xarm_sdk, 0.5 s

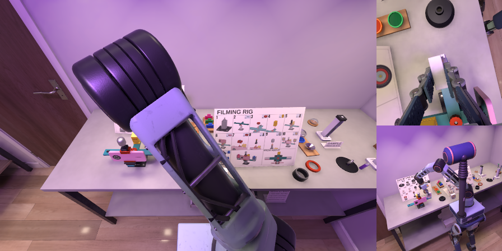R 423 276 141, 2 -27 -96, -100 -1 -1, 21. Base. Head 0 46. Camera 1 135 695, 70 0 -72, 0 -100 0
arm.set_servo_cartesian([422.8, 275.6, 140.7, -179.1, -15.9, -89.9])
arm.set_gripper_position(131)
base.move(0.0, 0.0, 0.0)
head.move(0.0, 45.8)

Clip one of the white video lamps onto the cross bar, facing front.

arm.set_servo_cartesian([421.7, 276.5, 142.6, -178.6, -15.4, -90.0])
arm.set_gripper_position(240)
base.move(0.0, -0.1, 0.0)
